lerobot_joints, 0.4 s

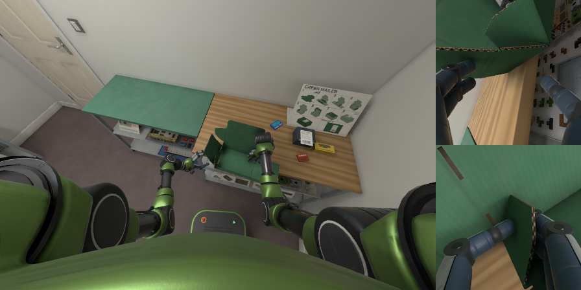R joints -2 7 85 -17 -107 -54, 507 -197 832, 18 26 -95, 57 76 32, 0, tips 0 -1 138, 12 13 150, -12 9 146. L joints 15 -2 72 48 -82 -79, 479 106 843, 46 -88 -9, -38 -10 -92, 80, tips 0 49 146, 12 -48 147, -12 -49 147. Torso joints 713. Base. Camera 95 6 1702, 50 3 -87, 7 -100 0
{"right_j1.pos": -2.4, "right_j2.pos": 7.3, "right_j3.pos": 85.2, "right_j4.pos": -16.6, "right_j5.pos": -106.5, "right_j6.pos": -53.7, "right_grip.pos": 0, "right_thumb_x.pos": 0.0, "right_thumb_y.pos": -0.6, "right_thumb_z.pos": 138.2, "right_index_x.pos": 11.5, "right_index_y.pos": 13.5, "right_index_z.pos": 149.7, "right_middle_x.pos": -11.5, "right_middle_y.pos": 8.6, "right_middle_z.pos": 146.3, "left_j1.pos": 15.3, "left_j2.pos": -1.9, "left_j3.pos": 72.4, "left_j4.pos": 48.4, "left_j5.pos": -82.1, "left_j6.pos": -78.7, "left_grip.pos": 64, "left_thumb_x.pos": 0.0, "left_thumb_y.pos": 49.3, "left_thumb_z.pos": 145.5, "left_index_x.pos": 11.5, "left_index_y.pos": -47.5, "left_index_z.pos": 146.9, "left_middle_x.pos": -11.5, "left_middle_y.pos": -48.6, "left_middle_z.pos": 146.7, "t1.pos": 713.1, "forward.pos": 0.0, "left.pos": 0.0, "turn_left.pos": 0.0}

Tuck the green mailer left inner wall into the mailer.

{"right_j1.pos": -2.4, "right_j2.pos": 7.9, "right_j3.pos": 83.0, "right_j4.pos": -16.5, "right_j5.pos": -105.6, "right_j6.pos": -53.8, "right_grip.pos": 0, "right_thumb_x.pos": 0.0, "right_thumb_y.pos": 13.4, "right_thumb_z.pos": 131.2, "right_index_x.pos": 11.5, "right_index_y.pos": -17.1, "right_index_z.pos": 134.2, "right_middle_x.pos": -11.5, "right_middle_y.pos": -12.5, "right_middle_z.pos": 135.2, "left_j1.pos": 11.0, "left_j2.pos": -0.3, "left_j3.pos": 74.7, "left_j4.pos": 52.0, "left_j5.pos": -102.3, "left_j6.pos": -56.8, "left_grip.pos": 73, "left_thumb_x.pos": 0.0, "left_thumb_y.pos": 53.6, "left_thumb_z.pos": 145.5, "left_index_x.pos": 11.5, "left_index_y.pos": -57.5, "left_index_z.pos": 146.0, "left_middle_x.pos": -11.5, "left_middle_y.pos": -52.5, "left_middle_z.pos": 146.7, "t1.pos": 712.4, "forward.pos": 0.1, "left.pos": 0.0, "turn_left.pos": 0.0}
